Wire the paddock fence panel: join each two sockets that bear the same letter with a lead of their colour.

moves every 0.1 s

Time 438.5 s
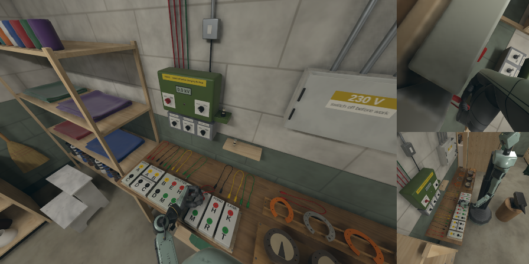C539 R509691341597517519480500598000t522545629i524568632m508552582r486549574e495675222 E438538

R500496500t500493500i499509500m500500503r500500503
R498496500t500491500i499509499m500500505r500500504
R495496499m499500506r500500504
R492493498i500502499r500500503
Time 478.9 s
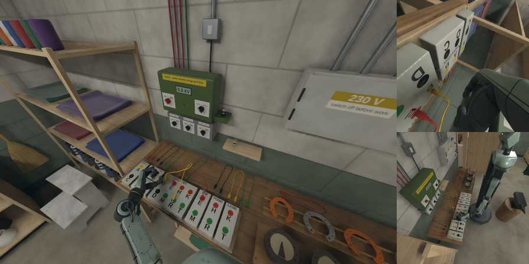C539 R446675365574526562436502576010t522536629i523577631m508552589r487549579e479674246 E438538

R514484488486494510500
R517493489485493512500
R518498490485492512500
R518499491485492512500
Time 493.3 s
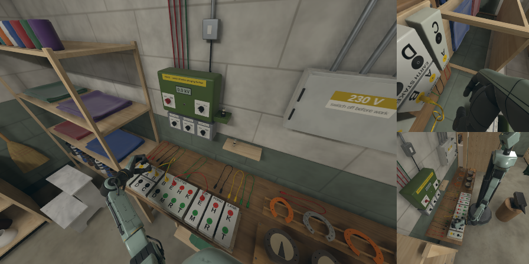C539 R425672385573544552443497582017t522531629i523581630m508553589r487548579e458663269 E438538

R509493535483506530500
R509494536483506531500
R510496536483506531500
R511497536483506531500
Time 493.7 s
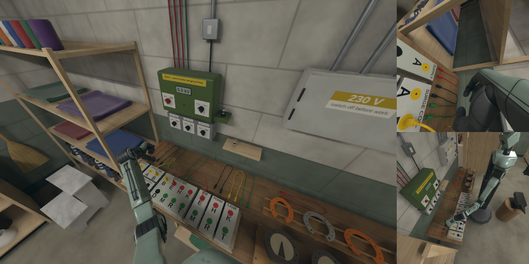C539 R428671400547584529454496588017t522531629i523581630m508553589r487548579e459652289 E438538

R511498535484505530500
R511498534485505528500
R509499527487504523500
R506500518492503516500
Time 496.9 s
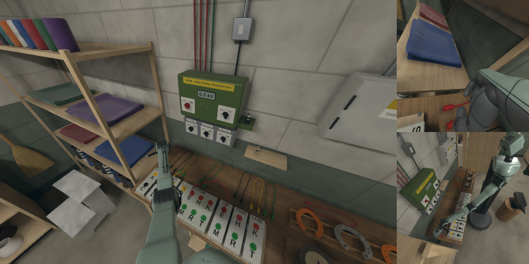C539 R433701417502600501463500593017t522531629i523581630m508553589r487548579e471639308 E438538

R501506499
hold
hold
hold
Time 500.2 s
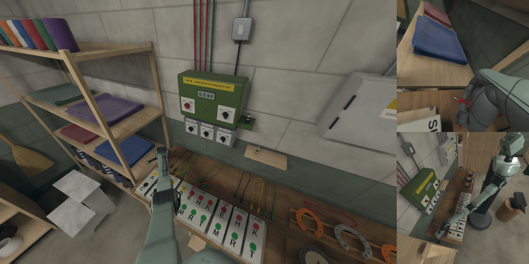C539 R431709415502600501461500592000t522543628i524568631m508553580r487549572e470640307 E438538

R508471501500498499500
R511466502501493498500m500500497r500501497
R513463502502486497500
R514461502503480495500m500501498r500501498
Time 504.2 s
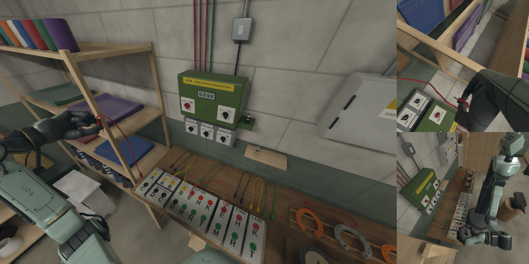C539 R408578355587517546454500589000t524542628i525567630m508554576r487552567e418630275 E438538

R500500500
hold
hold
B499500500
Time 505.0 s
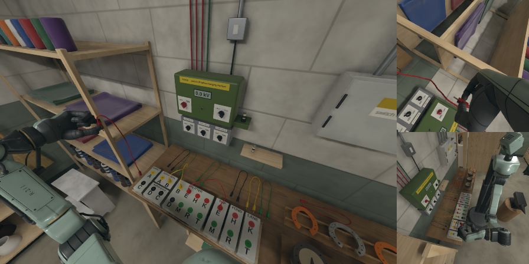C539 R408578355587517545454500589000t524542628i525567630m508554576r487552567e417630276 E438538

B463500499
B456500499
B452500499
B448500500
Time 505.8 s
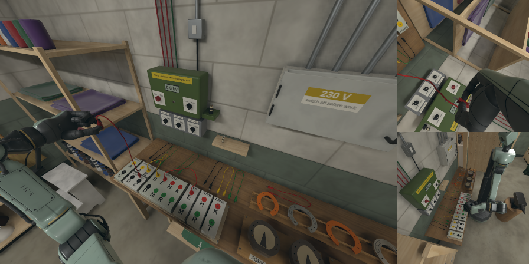C539 R408578355587517546454500589000t524542628i525567630m508554576r487552567e415630277 E438538

B440500500
B442500499
B445500499
B449500499
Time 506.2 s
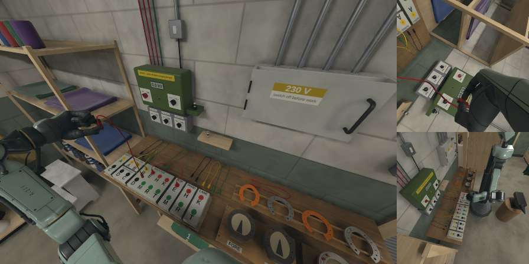C539 R407578355587518546454500589000t524542628i525567630m508554576r487552567e415630277 E438538

B454500499
B459500500
B466500500
B473500500
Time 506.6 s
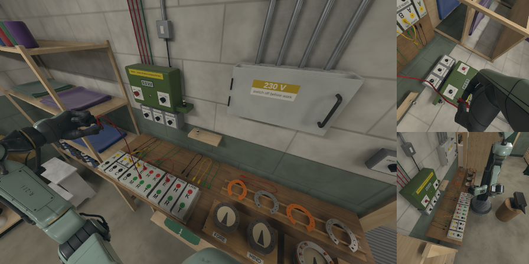C539 R407578355587518546454500589000t524542628i525567630m508554576r487552567e416630276 E438538

B480500500
B488500500
hold
hold
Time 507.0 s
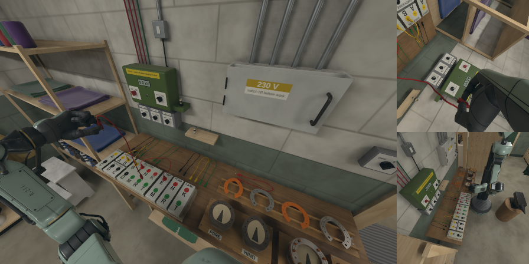C539 R407578355587518546454500589000t524542628i525567630m508554576r487552567e418630275 E438538

Rt502524485
hold
hold
hold
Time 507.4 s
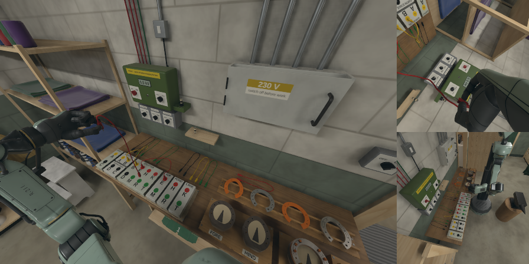C539 R407578355587517546454500589000t524542628i525567630m508554576r487552567e418630275 E438538

hold
hold
hold
hold
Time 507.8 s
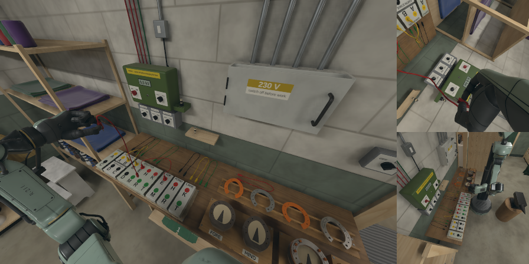C539 R408578355587517546454500589000t524542628i525567630m508554576r487552567e418630275 E438538

hold
hold
hold
hold
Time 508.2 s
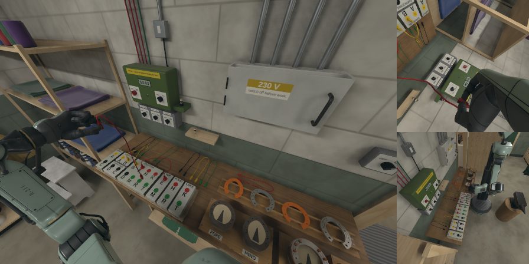C539 R408578355587517546454500589000t524542628i525567630m508554576r487552567e418630275 E438538

hold
hold
hold
hold
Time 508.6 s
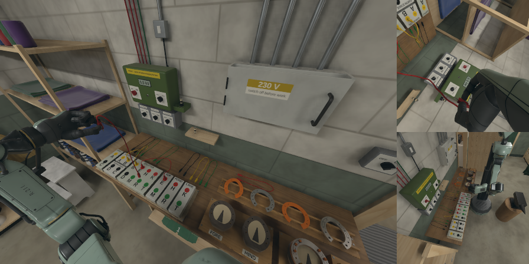C539 R408578355587517546454500589000t524542628i525567630m508554576r487552567e418630275 E438538

hold
hold
hold
hold
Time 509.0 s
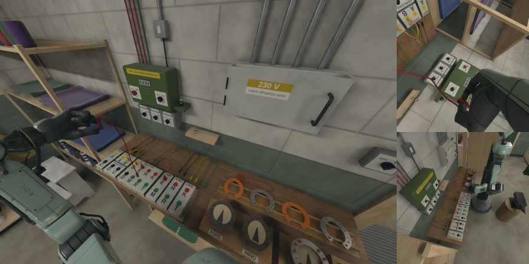C539 R408578355587517546454500589000t524542628i525567630m508554576r487552567e418630275 E438538

hold
hold
hold
hold
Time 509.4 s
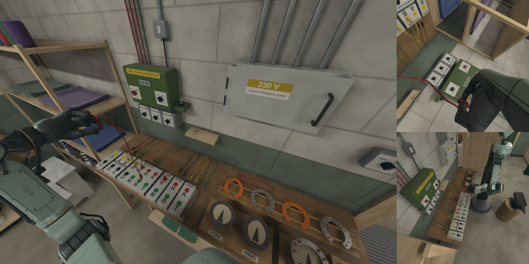C539 R408578355587517546454500589000t524542628i525567630m508554576r487552567e418630275 E438538

hold
hold
hold
hold
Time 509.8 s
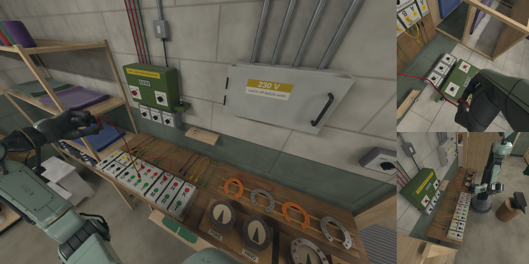C539 R408578355587517546454500589000t524542628i525567630m508554576r487552567e418630275 E438538

hold
hold
hold
hold
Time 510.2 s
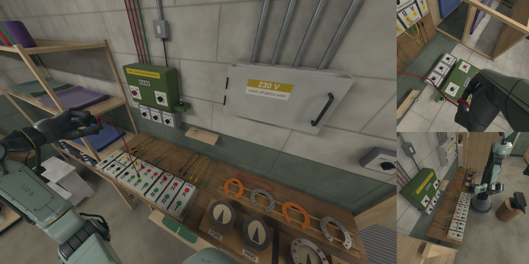C539 R408578355587517546454500589000t524542628i525567630m508554576r487552567e418630275 E438538

hold
hold
hold
hold
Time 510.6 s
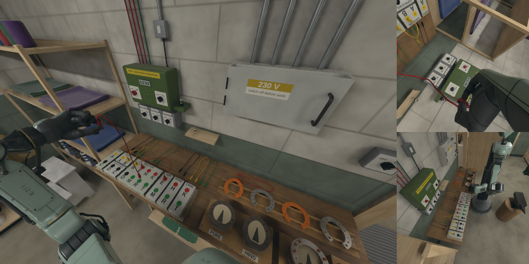C539 R408578355587517546454500589000t524542628i525567630m508554576r487552567e418630275 E438538

hold
R498500501
R496500503
R494500504
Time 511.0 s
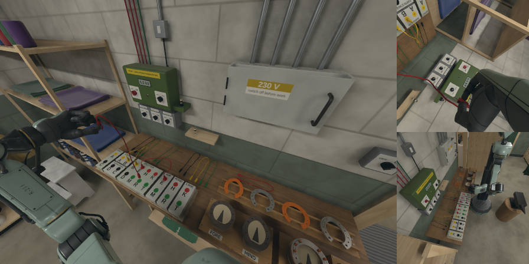C539 R406578356587517546454500589000t524542628i525567630m508554576r487552567e418630275 E438538

R493500504
R492500505
R492499505
R493500505500499500500
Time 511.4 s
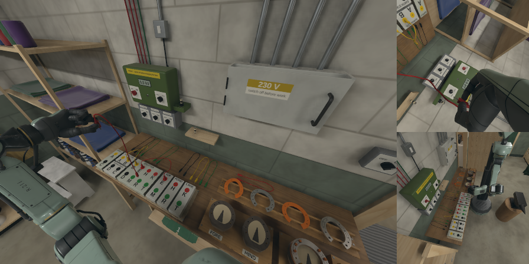C539 R403578358587517546454500589000t524542628i525567630m508554576r487552567e417627276 E438538

R493500505
R492500505
R492500505
R493500504
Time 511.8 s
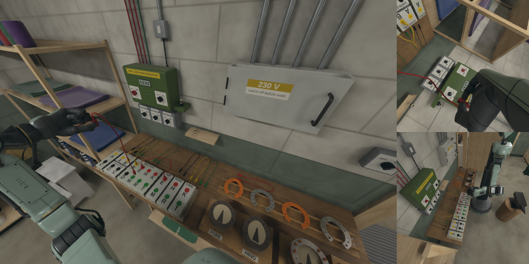C539 R399578360587517546453500588000t524542628i525567630m508554576r487552567e415625277 E438538

R493500504
R494500504
R495501503
R497505502
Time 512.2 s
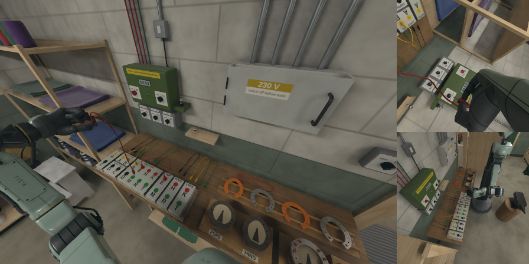C539 R397579362587517546453500588000t524542628i525567630m508554576r487552567e415624277 E438538

R499510500
R501519500
R501529500
R500537500
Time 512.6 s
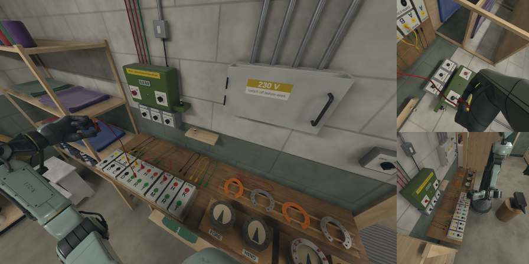C539 R397589362587517546453500588000t524542628i525567630m508554576r487552567e417629276 E438538

R501541501
R507540503
R513538507
R521534512
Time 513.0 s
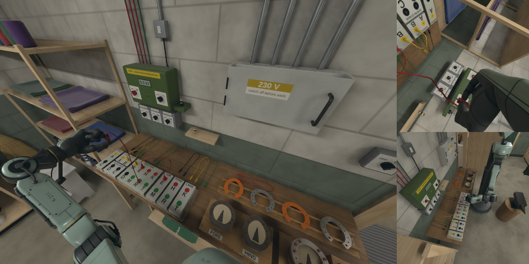C539 R401607364587517546453500588000t524542628i525567630m508554576r487552567e425639273 E438538

R528532516
R533530518
R536528519
R537528519
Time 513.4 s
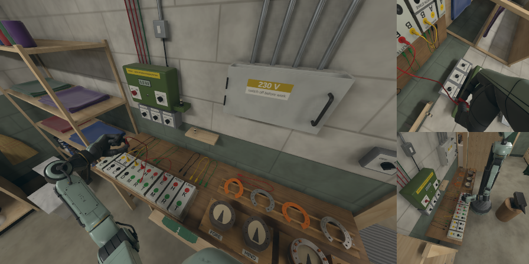C539 R416620372587517546453500588000t524542628i525567630m508554576r487552567e437649274 E438538

R537528517
R539528512
R541529507500501500500
R544529501501502499500t501524485i506476481
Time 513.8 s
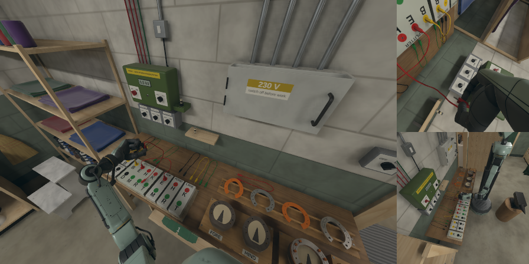C539 R434633377588517545454500589000t524542628i525567630m508554576r487552567e450658272 E438538

R546529496501502499500
R547529493500502499500
R547529492500502499500
R546529491501502499500
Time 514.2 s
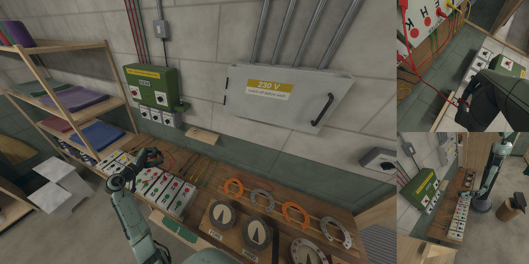C539 R455646374589516543456500590000t524542628i525567630m508554576r487552567e465667263 E438538

R544529489501502499500
R540529484501502500500
R536529480500502500500
R533528476500502499500
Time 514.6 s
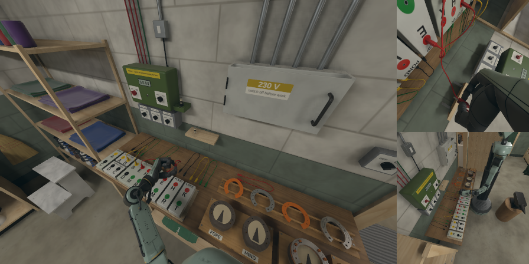C539 R473659366590515541459499591000t524542628i525567630m508554576r487552567e479673250 E438538

R530528473501502499500
R526525475
R522521479500501499500
R515515485
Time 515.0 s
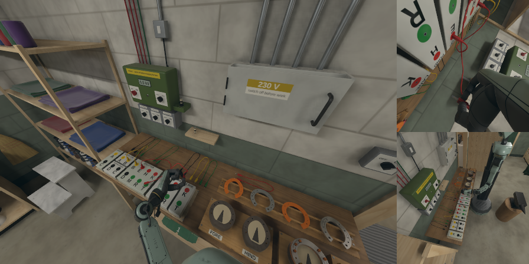C539 R484669356591514540460499592000t524542628i525567630m508554576r487552567e489675236 E438538

R509509491500501500500
R504504496
hold
hold
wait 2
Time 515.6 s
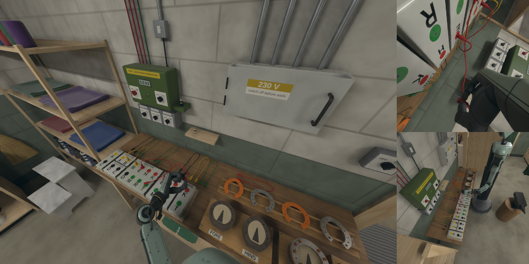C539 R485671354591514539461499592000t524542628i525567630m508554576r487552567e491675233 E438538

hold
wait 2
R500507500499501500500
R500515501
R500526501498500500500
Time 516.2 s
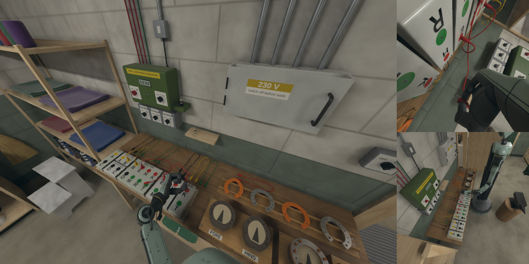C539 R485676355591515538461500592000t524542628i525567630m508554576r487552567e490675233 E438538

R501535500497500500500
R501536500497500501500
R500533501497500501500
R500524501
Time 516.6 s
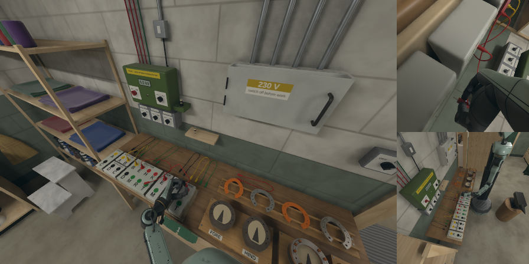C539 R486691355591517537462504592000t524542628i525567630m508554576r487552567e491675233 E438538

R500515500
R500509499
R500505500
R500502500
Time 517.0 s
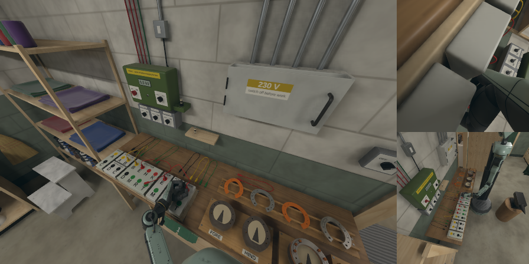C539 R486694355591517537462504592000t523542628i525567630m508554576r487552567e491675233 E438538

R500501500499500500500
hold
hold
hold
R501503499
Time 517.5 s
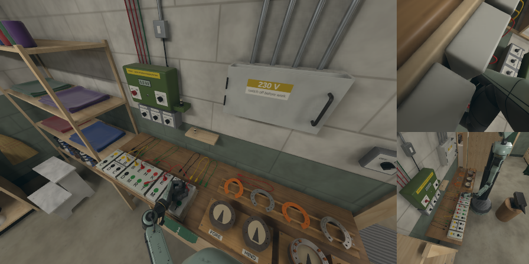C539 R486694355591517537462504592000t523542628i525567630m508554576r487552567e491675233 E438538

R501504499
R500505500
R500505500
hold
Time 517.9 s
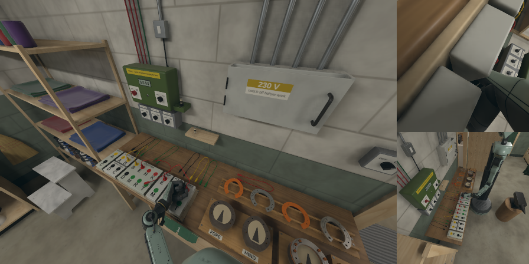C539 R485696355591517537462504592000t523542628i525567630m508554576r487552567e490675233 E438538

hold
hold
R501501499t501519490i504481487
R501500499t500507497i501493496
Rt500499500i500499500
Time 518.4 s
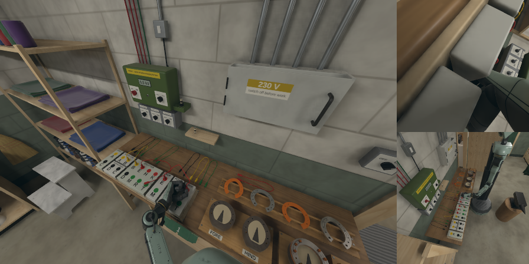C539 R486696355591517537462504592000t522542628i525568630m508554576r487552567e491675233 E438538

Ri500501500
Rt500499500
R500499500t500499500i500501500
R500494500502500501500t500497500i500502500
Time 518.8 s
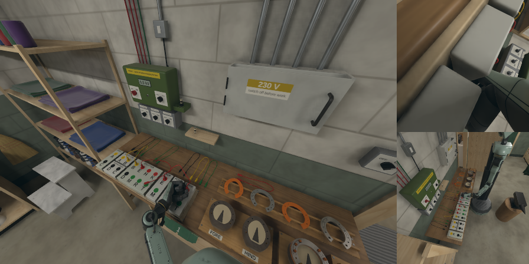C539 R486695355591517537462504592002t523541629i525569630m508554576r487552567e491675233 E438538

R500488500504500502500i499503500
R500485499m500500501r500499501
R500485499t500501500m500499506r500498506
R500491500i500501500m500498509r500497508
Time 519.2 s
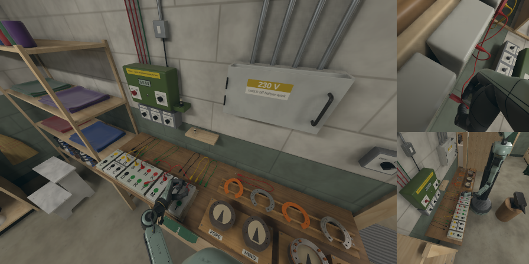C539 R486689355591518538461500592005t523539629i524572631m508553580r487550571e491675232 E438538

Rm500498509r500497508
Rm499500507r500499506
Rr500500504
Rt500502500i500498500m500501503r500500503
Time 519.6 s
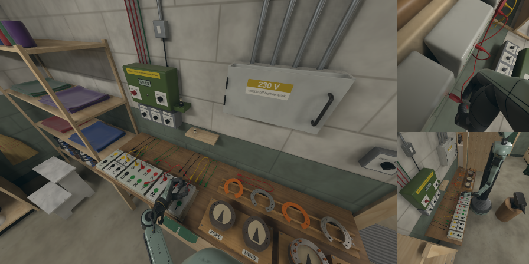C539 R486689355591517538462500592004t523540629i524573631m508552588r487549579e491675232 E438538

Rt500505500i501495500
R499501500
R499502500t500504500i501495500
R500502500t499503500i500495500
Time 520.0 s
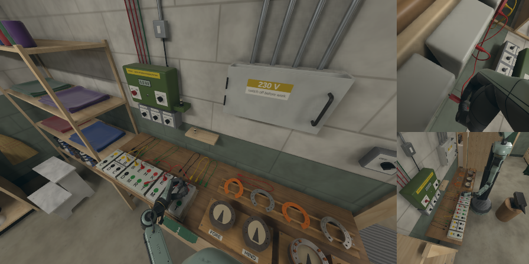C539 R485690355591517538462500592000t523545629i525567631m508552589r487548580e491675232 E438538

R501504500t499503500i500495500
R500506500t500504500
R500508500t501504497i501495497m500500499r500500499
R501511499t503514491i503485490m500500497r500500497
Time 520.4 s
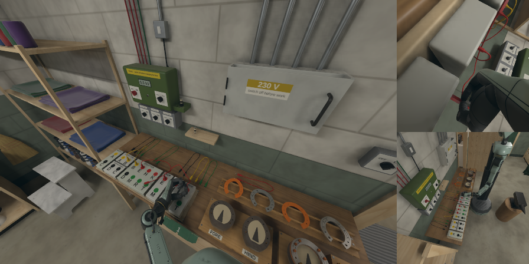C539 R485691355591517538461500592000t522546629i525566632m508552589r487548579e491675233 E438538

R501514499t505523484i506476482m500500496r500500496
R501514500t505526482i506474480m500500496
R501513500t505527482i506473479m500500496r500500496
Rm500500496
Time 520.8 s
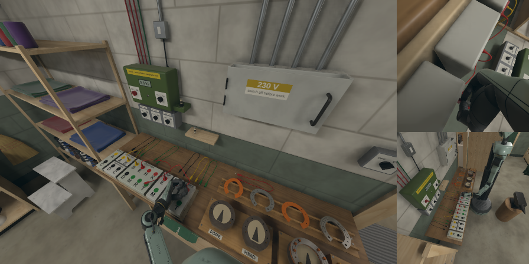C538 R485692356591517538461499592000t521547629i525566632m508553584r487548574e491675234 E438538

Rm500500496r500500497
Rm500500496r500501497
Rt504521487i505478485m500500498r500500498
Rt501508496i501492496m500500501r500500501
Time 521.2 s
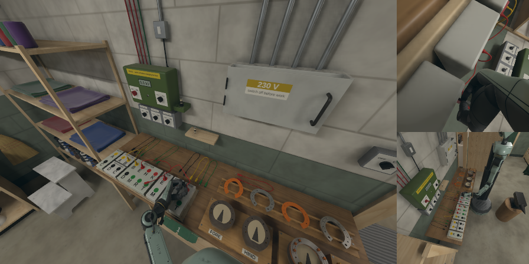C539 R485692355591517538461499592000t521547629i524566632m508553580r487549571e491675233 E438538

R502511501t500499500i500501500m500500503
R502508501m500500502
R502505501t500498500
R501502500i500502500
